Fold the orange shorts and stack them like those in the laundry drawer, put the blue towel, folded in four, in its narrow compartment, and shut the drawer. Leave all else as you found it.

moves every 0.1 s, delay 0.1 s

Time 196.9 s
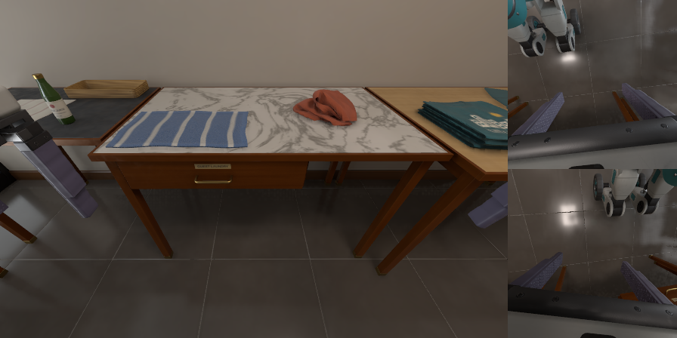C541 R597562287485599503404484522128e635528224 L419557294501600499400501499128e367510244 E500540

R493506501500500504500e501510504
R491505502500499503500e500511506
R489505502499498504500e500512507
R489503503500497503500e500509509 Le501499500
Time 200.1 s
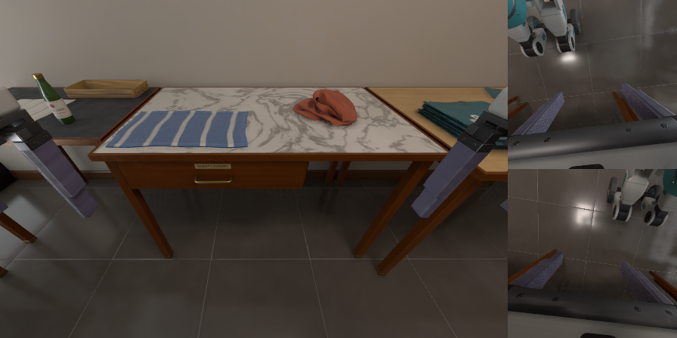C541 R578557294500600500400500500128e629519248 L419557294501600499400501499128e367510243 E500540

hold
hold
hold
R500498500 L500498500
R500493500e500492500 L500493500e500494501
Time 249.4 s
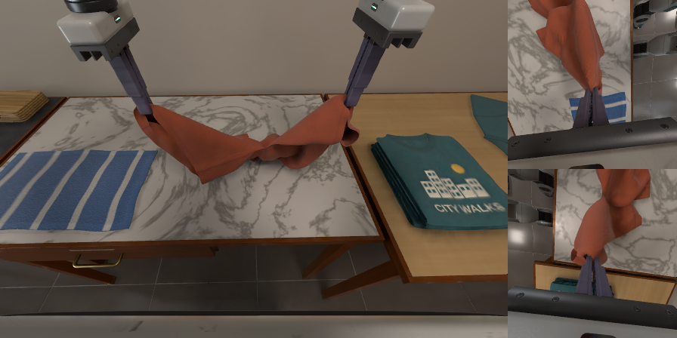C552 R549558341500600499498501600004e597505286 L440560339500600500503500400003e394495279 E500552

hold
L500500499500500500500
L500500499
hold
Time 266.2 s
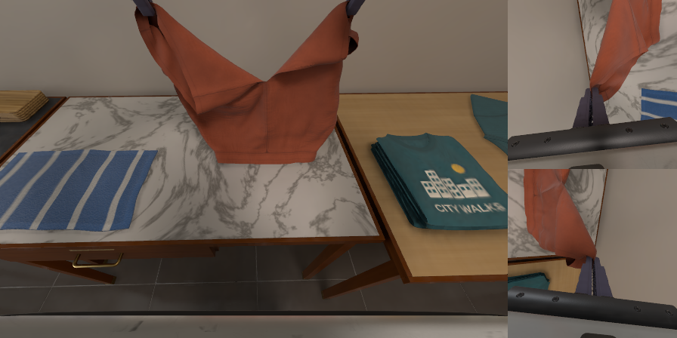C552 R549525381499579561499439579004e593493282 L443525378499579561502561421003e401487277 E500552

R496467498504500501500 L501467498503500501500
R497467499504500500500 L502467499503500501500
R498466499503500500500 L502467499503500500500
R497466499503500500500 L502467499503500500500
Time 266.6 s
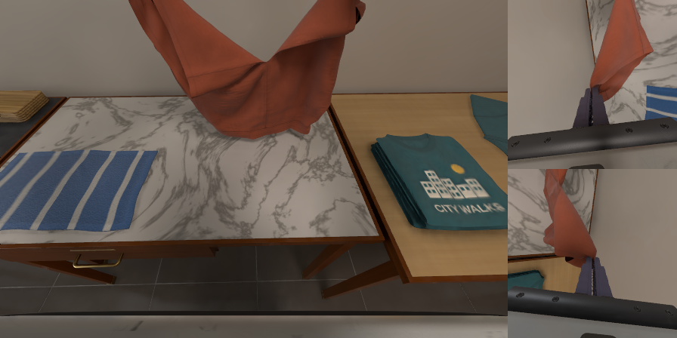C552 R548511380499576565499435576004e590488280 L443511378499577564501564423003e404483276 E500552

R497469498503500500500 L502469499503500500500
R499481499 L502480499
R500493500
hold
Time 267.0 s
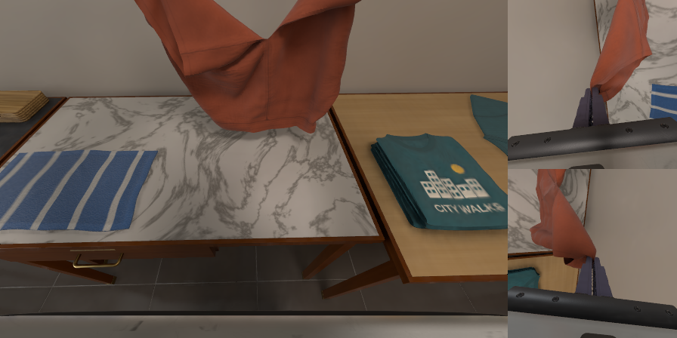C552 R547498379499574567499433574004e585484280 L444498377499574567501567426003e408480275 E500552

hold
hold
hold
hold
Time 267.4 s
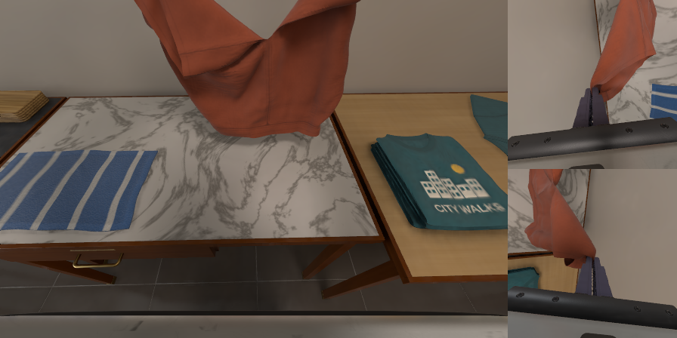C552 R547499379499574567498433574004e585484280 L444499378499574567501567426003e408480275 E500552

hold
hold
hold
hold
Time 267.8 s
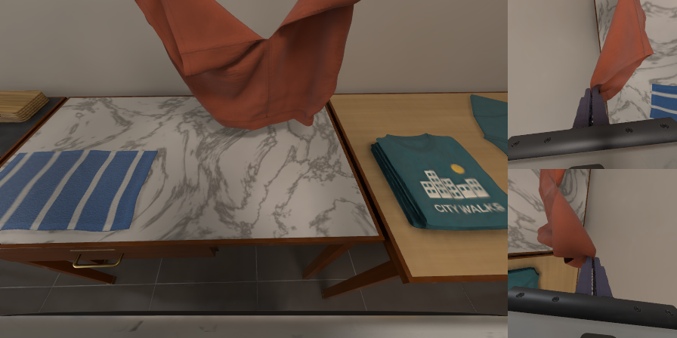C552 R547499380499574567498433574004e585484280 L444499378499574567501567426003e408480275 E500552

hold
hold
hold
hold
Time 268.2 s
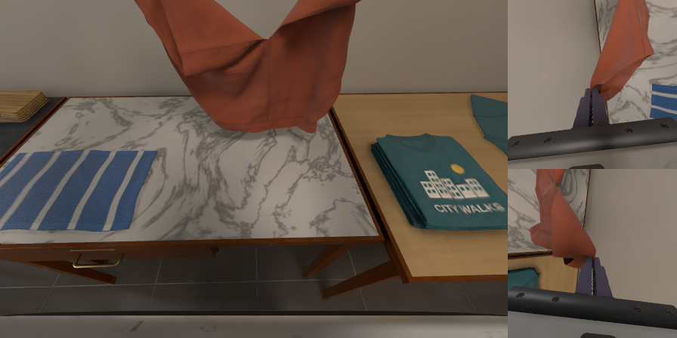C552 R547499380499574567498433574004e585484280 L444499378499574567501567426003e408480275 E500552

hold
hold
hold
hold
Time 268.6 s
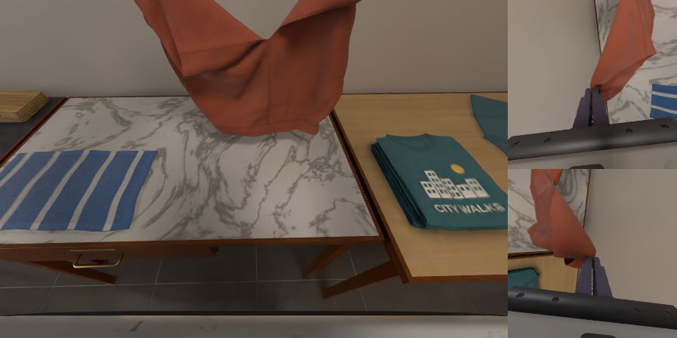C552 R547499380499574567498433574004e585484280 L444499378499574567501567426003e408480275 E500552

hold
hold
hold
hold
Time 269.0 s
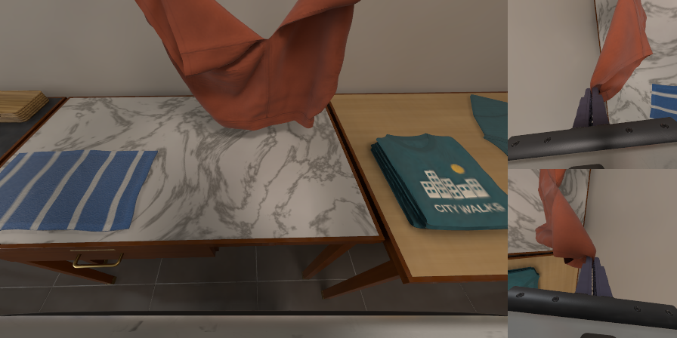C552 R547499380499574567499433574004e585484280 L444499378499574567501567426003e408480275 E500552

hold
hold
hold
hold
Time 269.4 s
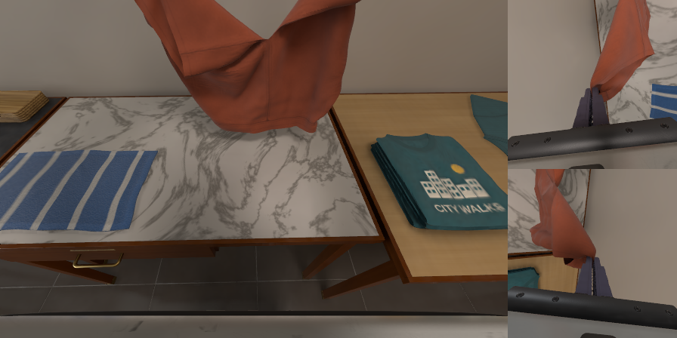C552 R547499380499574567498433574004e585484280 L444499378499574567501567426003e408480275 E500552

hold
hold
hold
hold
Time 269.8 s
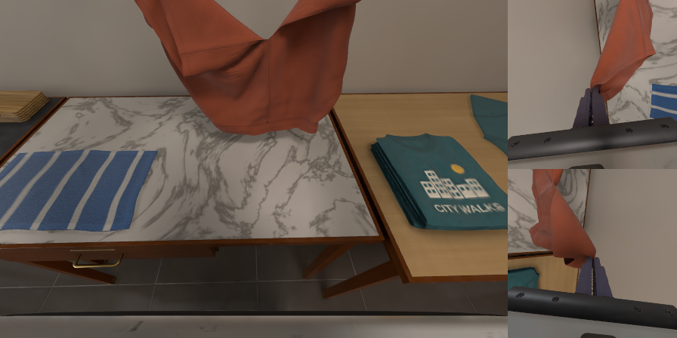C552 R547499380499574567498433574004e585484280 L444499378499574567501567426003e408480275 E500552

hold
hold
hold
hold
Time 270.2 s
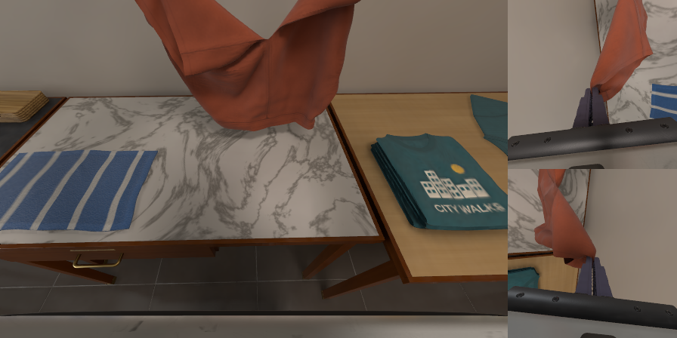C552 R547499380499574567498433574004e585484280 L444499378499574567501567426003e408480275 E500552

hold
hold
hold
hold
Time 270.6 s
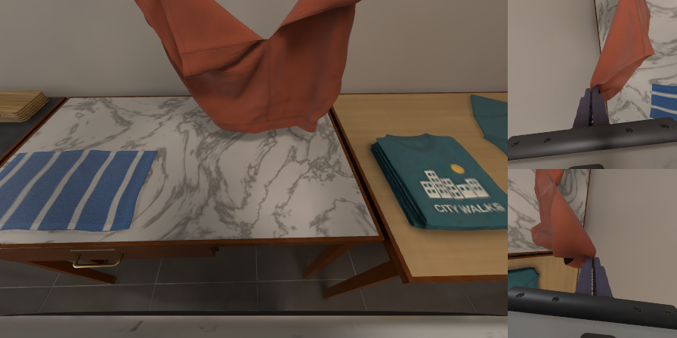C552 R547499380499574567498433574004e585484280 L444499378499574567501567426003e408480275 E500552

hold
hold
hold
hold
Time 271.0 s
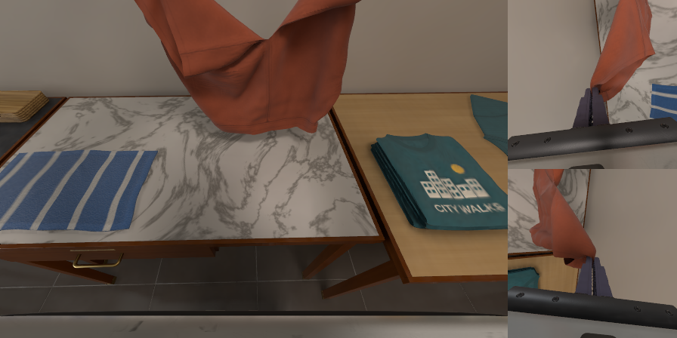C552 R547499380499574567498433574004e585484280 L444499378499574567501567426003e408480275 E500552

hold
hold
hold
hold
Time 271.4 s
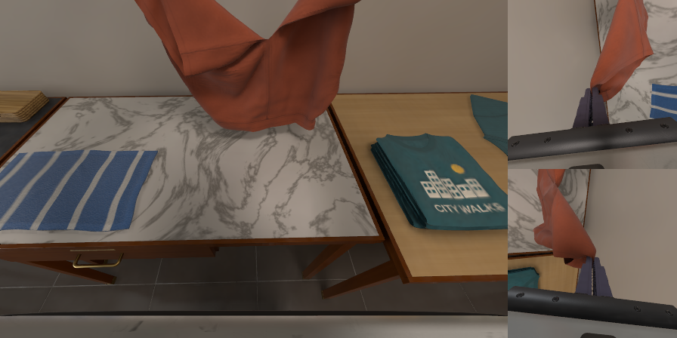C552 R547499380499574567498433574004e585484280 L444499378499574567501567426003e408480275 E500552

hold
hold
hold
hold
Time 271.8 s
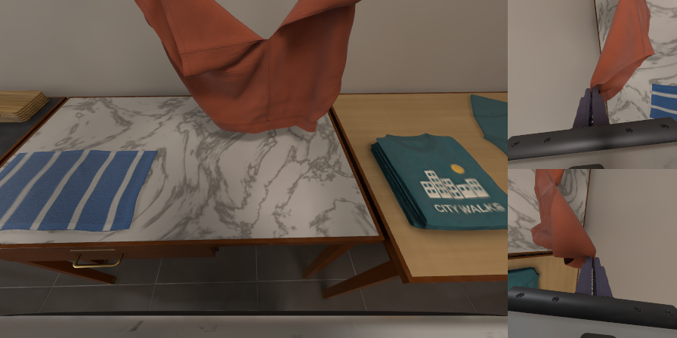C552 R547499380499574567498433574004e585484280 L444499378499574567501567426003e408480275 E500552

hold
R500509494499500500500 L500509494499500500500
R500519489498500500500 L500519489498500500500
R500523487497500501500 L499523487497500500500
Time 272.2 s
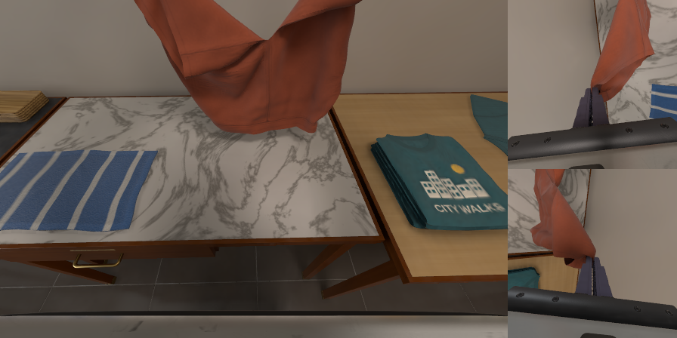C552 R547500379499575566498434575004e586484279 L445500377499575566501566425003e407480275 E500552

R500523488497500501500 L500523487497500500500e489502494
R500523488497500500500 L500523487497499500500
R500522486497500500500 L500522486496499500500
R501517480496500500500e512501492 L500518480496500500500
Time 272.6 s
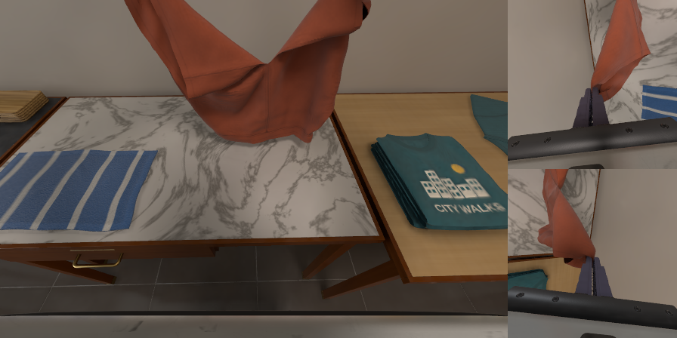C552 R547510373498577563499437577004e593487278 L444510371498577563502563423003e401481272 E500552

R501514474496500500500e513499490 L501514474496500499500
R500511470496500500500e513499490 L501511470496500499500
R501511470495500500500 L500511470495500500500
R502512471495500500500 L500512471495500500500
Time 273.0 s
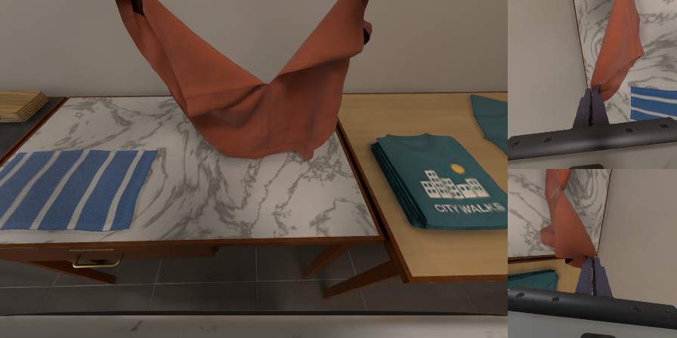C552 R547517363499581559499441581004e599488274 L445517361499581559502559419003e396482269 E500552

R501512471495500500500 L501513471495500500500
R500511471495500500500 L501512471495500500500
R500511471495500500500 L501511471495500500500
R501512471495500500500 L501512471495500500500e491500489
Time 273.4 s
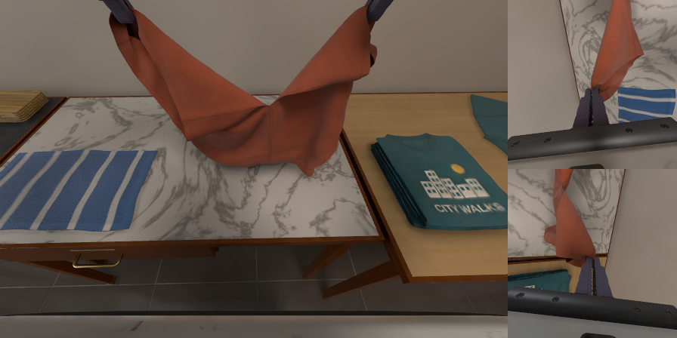C552 R548522351499585553499447585004e604489270 L445523348498585553502553415003e391483265 E500552

R501511471495500500500 L501512471495500500500e491500489
R501511470495500500500 L501512471495500500500e491502490
R500512471495500500500 L500511471495500500500e491503491
R500512471495500500500 L500511471495500500500e492503491
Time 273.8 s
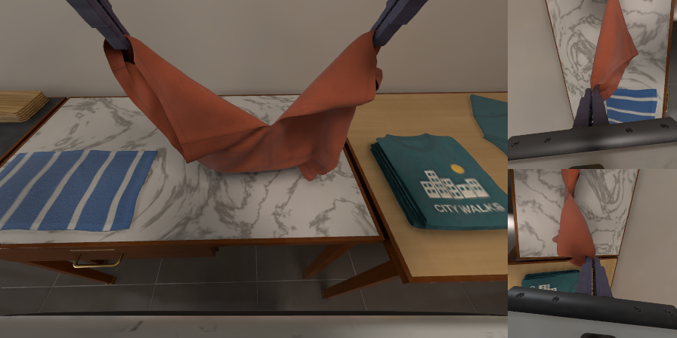C552 R548528338499588548498452588004e609490266 L445528336499588548502548412003e387484260 E500552

R501512471495500500500 L501512471495500500500e492503492
R501516473495500500500 L501516474495500500500e492504494
R501520477495500500500 L501520477495500499500e493505496
R501522478494500500500 L500522478494500500500
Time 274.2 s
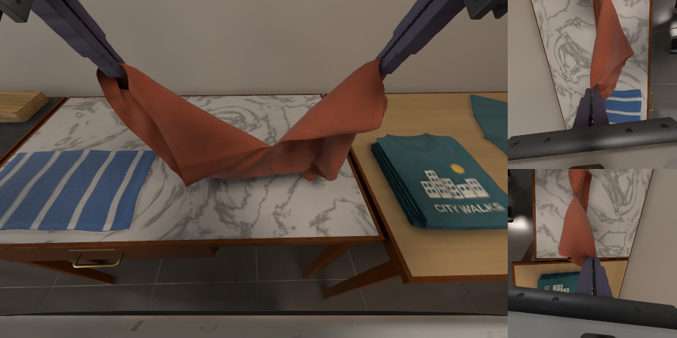C552 R548534326499591542498458591004e612492263 L445534324499591542502542409003e383485257 E500552

R500521478494500500500 L500521478494500500500
R500521477494500500500 L501521477495500500500
R501521477495500500500e506504494 L501521477495500500500
R501521478495500500500 L501521478494500500500
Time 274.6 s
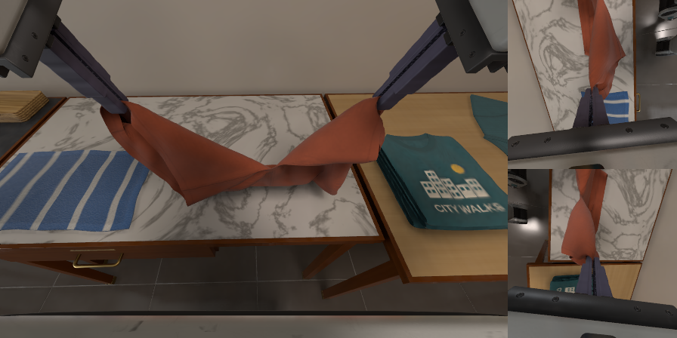C552 R548543316499594535499465594004e615495262 L446543314499594535502535406003e380488255 E500552

R500520478494500500500 L501521478494500499500
R500521477494500500500 L500521478495500499500
R501521477495500500500 L500521477495500500500e496504496
R501521477495500500500 L501521477495500500500
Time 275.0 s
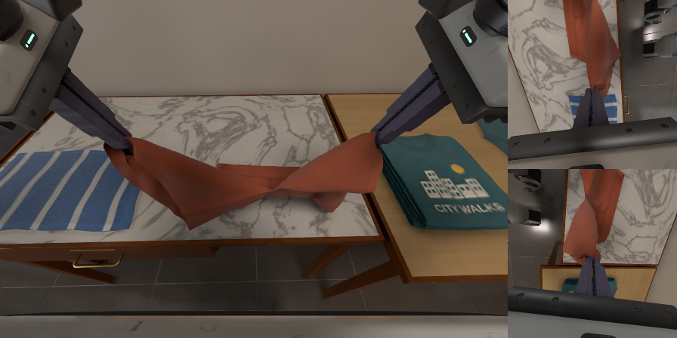C552 R548552306499596528499472596004e618497260 L446553304500596527502527404003e378491255 E500552

R501522479494500500500 L501521479495500500500
R500524488 L500525488496500500500
R499527497497499500500e501506504 L499528497497500500500
R500530502497500500500 L500529502497500500500
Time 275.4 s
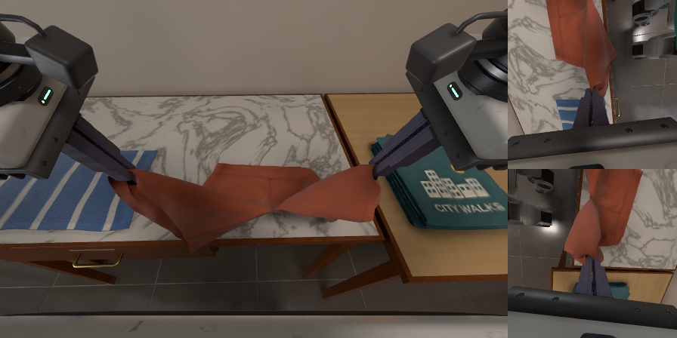C552 R549562298500598521498479598004e620501260 L446562296499598521502521402003e376493255 E500552

R500530502498500500500 L500529502
R500529502498500501500 L500530502498500500500e500506509
R500529501 L500529501
R500529502498500500500 L500529502498500500500
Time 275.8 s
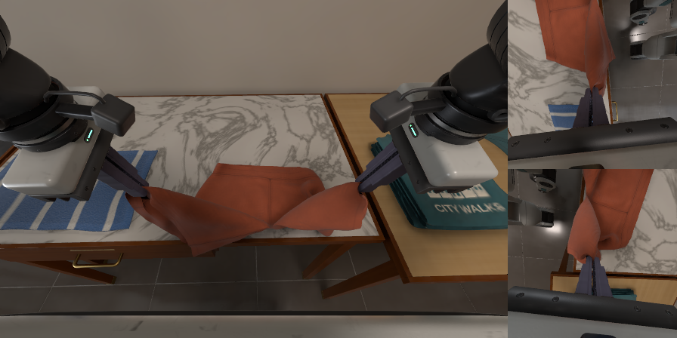C552 R549575299499598518498482598004e620505263 L446575297499598518503518402003e377497259 E500552

R500529502 L500529502
R500530502498500500500 L500530502498500499500
R500528501e496507508 L500527501
R500516501499500500500e498503505 L500516501
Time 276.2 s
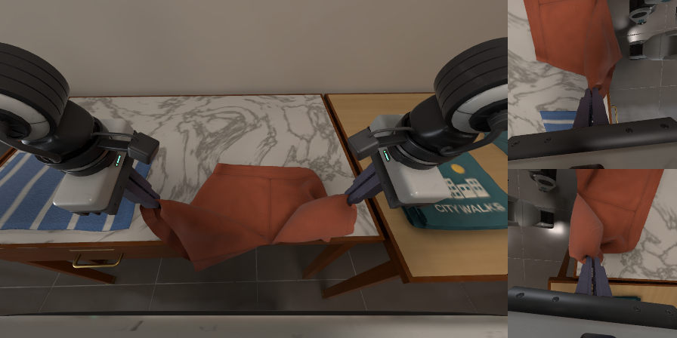C552 R549588300500599515498485599004e620510266 L446588297499599515503515401003e378501265 E500552

R500505500e499501502 L500505500
L500500500500500500500
hold
R500499500
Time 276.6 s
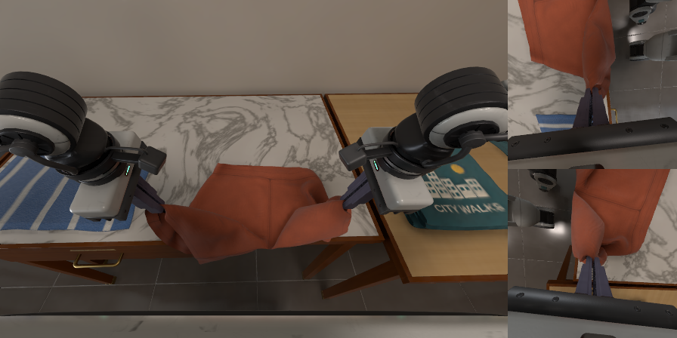C552 R549593300500599514498486599004e619511268 L446593298500599514502514401003e378503267 E500552

hold
hold
hold
hold
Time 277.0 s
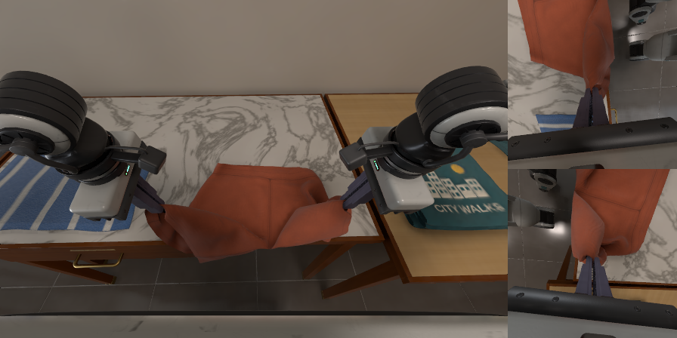C552 R549593300500599514498486599004e619511268 L446593298500599514502514401003e378503267 E500552

hold
hold
hold
hold
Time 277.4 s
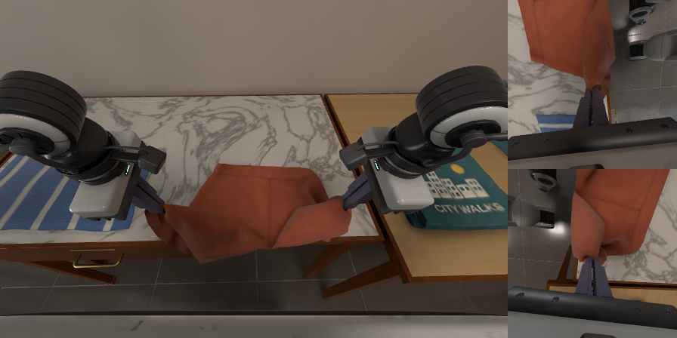C552 R549593300500599514498486599004e619511268 L446593298500599514503514401003e378503267 E500552

hold
hold
L501510489494500500500
L503520477488501500500
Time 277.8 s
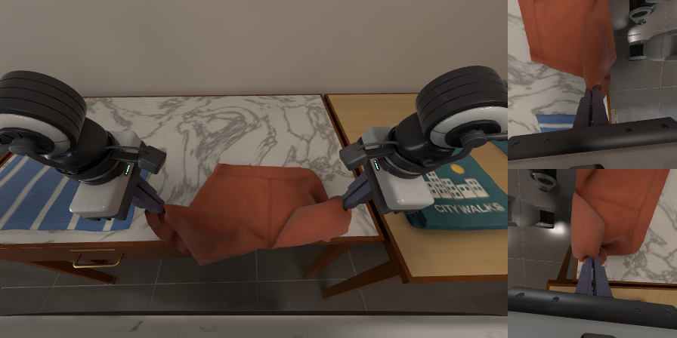C552 R549593300500599514498486599004e619511268 L446593298500599514503514401003e378503267 E500552

L503524473486501500500e503516513
L503523473486500500500e500523513
L502522473485500499500
L502522474486500499500
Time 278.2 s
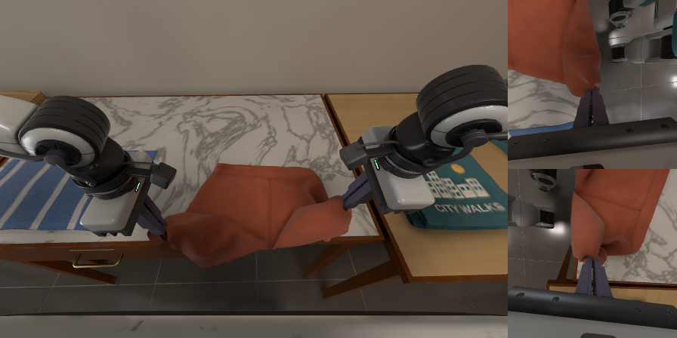C552 R549593300500599514498486599004e619511268 L447602287500600495502495400003e379509272 E500552

L503522479489500500500
L503522485493500500500
L503522488494500499500e505517509
L503522489494500499500e503522508
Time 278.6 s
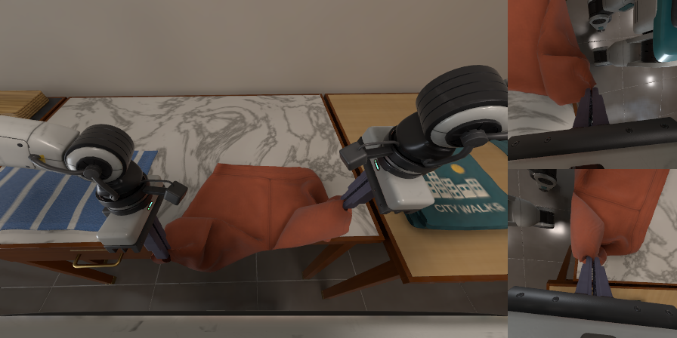C552 R549593300500599514498486599004e619511268 L448612278500598478502478402003e381515277 E500552

L503522489495500500500e505521509
L503522488495500500500
L504522488495500500500
L503521490495500500517
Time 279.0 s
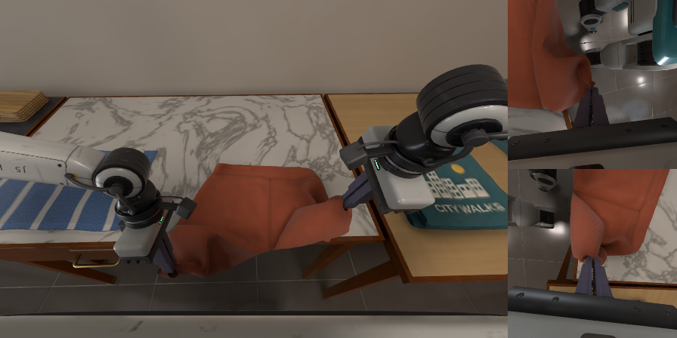C552 R549593300500599514498486599004e619511268 L449622273500595470502470405003e383524281 E500552

L501513494
L501504498499500499500
hold
hold
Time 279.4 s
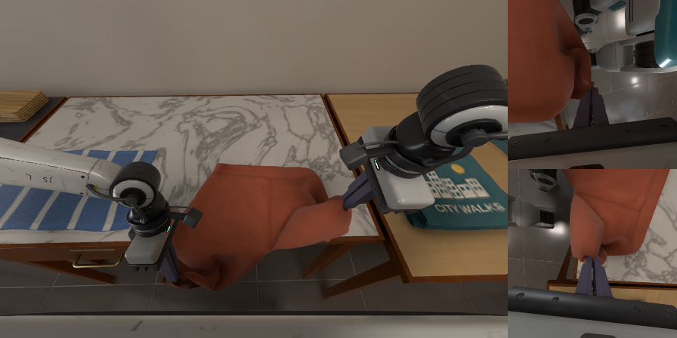C552 R549593300500599514498486599004e619511268 L450627270500594465502465406003e385528283 E500552

hold
L500500500500500500520
hold
hold
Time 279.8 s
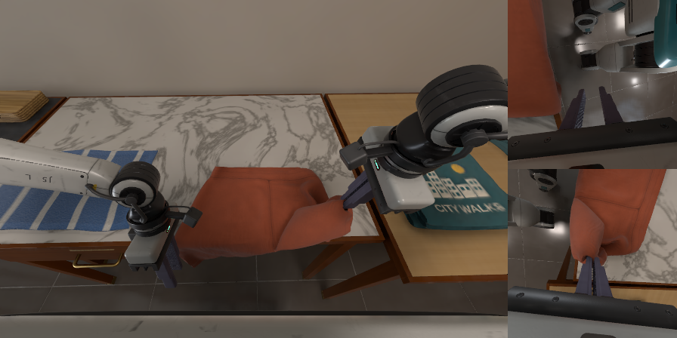C552 R549593300500599514498486599004e619511268 L450627270501594465501465406039e385528283 E500552

hold
L500500500500500500520
hold
hold
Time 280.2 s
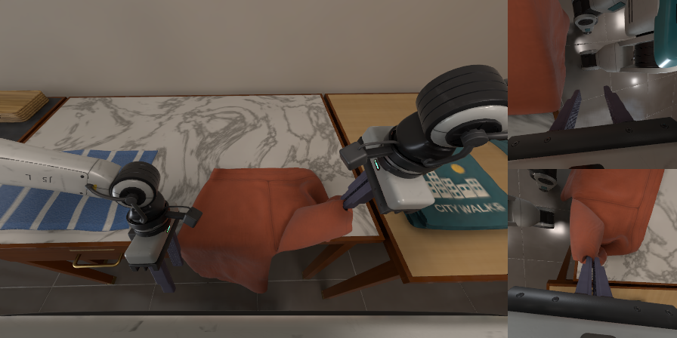C552 R549593300500599514498486599004e619511268 L450627270501594465502465406059e385528283 E500552

hold
hold
hold
hold
